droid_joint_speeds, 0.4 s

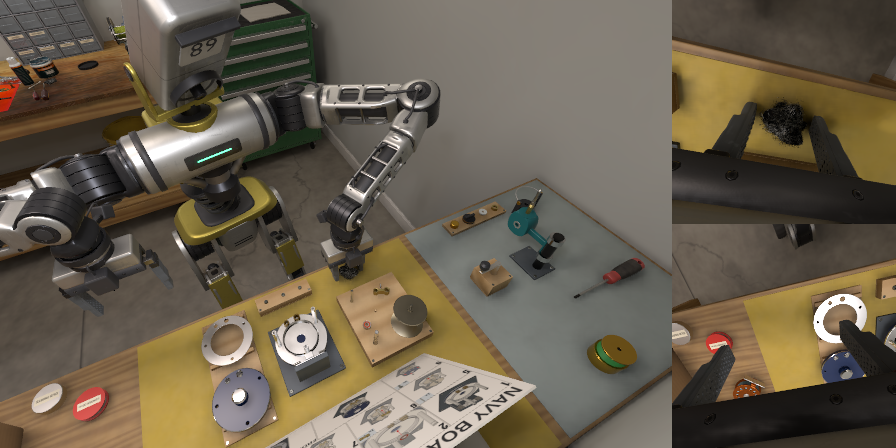R joints 132 74 -108 142 -65 95 -103, 256 -248 186, 0 0 -100, 17 99 0, 110. L joints 101 43 -120 122 85 -67 68, 350 161 9, 0 0 -100, 17 99 0, 56. Torso joints 412. Base. Camera 719 -96 692, -56 35 -75, 57 82 -5

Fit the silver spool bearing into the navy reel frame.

[0.00, 0.00, 0.00, 0.00, 0.00, 0.00, 0.00, 0.00, 0.04, 0.02, 0.03, 0.02, 0.05, -0.04, -0.01, 0.45, 0.000, 0.000, 0.000, 0.000]
